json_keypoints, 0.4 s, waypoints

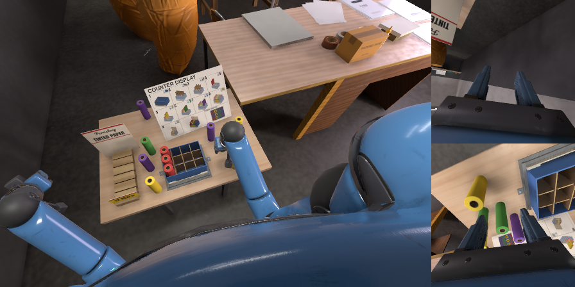R 449 -192 1048, 27 -3 -96, 17 99 2, 63. L 474 458 1189, 68 41 -60, -52 86 0, 47. Base. Camera 93 -23 1755, 48 -17 -86, -34 -94 0
{"right": {"points": [416.8, -189.1, 1163.2, 442.0, -233.1, 1046.8, 455.9, -151.1, 1048.5]}, "left": {"points": [392.3, 408.1, 1261.7, 457.0, 486.4, 1189.5, 491.6, 429.1, 1189.5]}, "base": [0.0, 0.0, 0.000]}

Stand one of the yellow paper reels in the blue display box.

{"right": {"points": [385.5, -244.5, 1147.9, 419.8, -286.6, 1033.1, 422.0, -203.4, 1033.4]}, "left": {"points": [392.6, 408.3, 1261.5, 457.2, 486.6, 1189.3, 491.9, 429.3, 1189.3]}, "base": [0.0, 0.1, 0.000]}
